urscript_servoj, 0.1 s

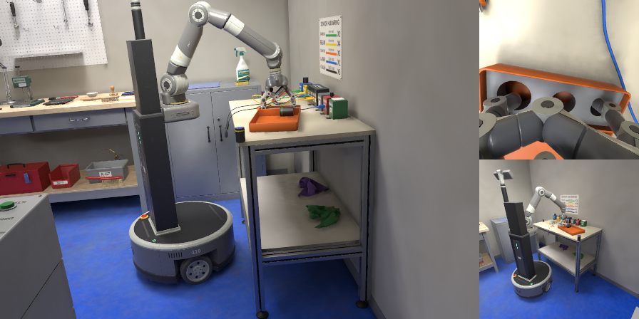R joints 53 26 24 104 -28 56 -15, 517 -308 893, 7 -4 -100, 92 -39 8, 111, tips 0 -72 172, 30 -49 55, 0 62 179, -30 -50 52. Torso joints 661. Base. Camera -406 -2128 1274, 33 89 -30, 93 -37 -8
servoj([0.9335, 0.4598, 0.4171, 1.8115, -0.4937, 0.9793, -0.2698])
rq_move(70)
set_thumb([0.000, -0.072, 0.172])
set_index([0.030, -0.049, 0.055])
set_middle([0.000, 0.062, 0.179])
set_ring([-0.030, -0.050, 0.052])
set_torso([0.661])
set_base([0.000, 0.000, 0.0000])

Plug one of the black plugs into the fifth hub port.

servoj([0.9564, 0.4652, 0.4429, 1.8119, -0.5049, 0.9947, -0.3925])
rq_move(61)
set_thumb([0.000, -0.075, 0.170])
set_index([0.030, -0.010, 0.027])
set_middle([0.000, 0.065, 0.179])
set_ring([-0.030, -0.007, 0.024])
set_base([0.000, 0.000, -0.0001])
